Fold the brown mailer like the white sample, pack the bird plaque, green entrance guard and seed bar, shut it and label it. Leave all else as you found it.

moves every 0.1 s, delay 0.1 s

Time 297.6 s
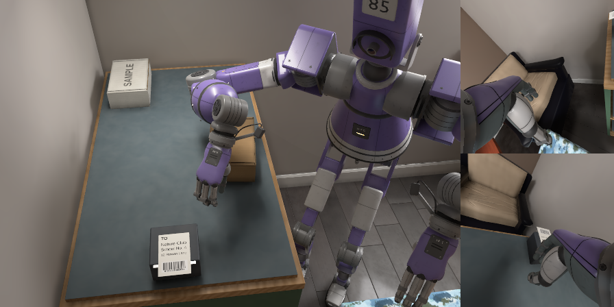C543 R494695417500600500457500410030t515524625i521569626m504569626r488570621e482673508 L598695358498600497555504583082t515502625i521405625m504405625r487404622e686658392

B507498532
B505498523
B503499513
hold
hold
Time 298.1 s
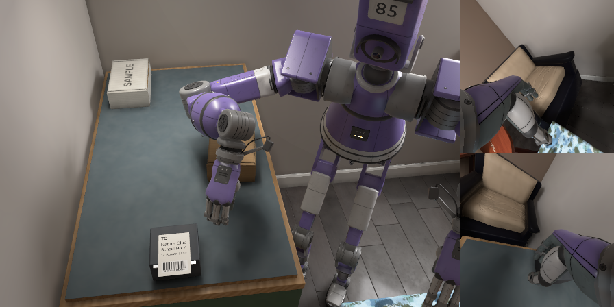C543 R500695404500600500465500406030t515524625i521569626m504569626r488570621e479673492 L609695355499600496547504588082t515502625i521405625m504405625r487404622e694658398

hold
hold
hold
R492498492500497501500t500497500i500504500m500504500r500504500
R484495482501492503500t500492500i500508500m500508500r500508501
R473492469501487504500
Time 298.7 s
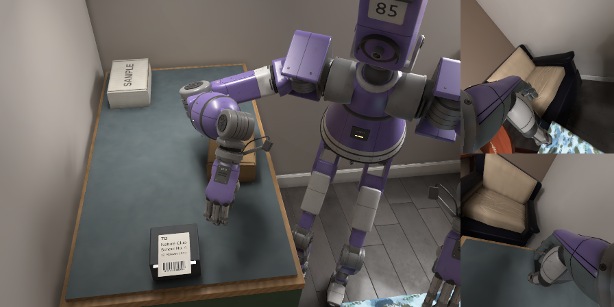C543 R498695403499600500467500406031t515524625i521570626m504570626r488571621e479673491 L609695356499600496547504588082t515502625i521405625m504405625r487404622e694658398

R464489459501484505500r500504500
R459488454501482506500
R459489453501481507500
R464497459501483507500
R470505467501487506500
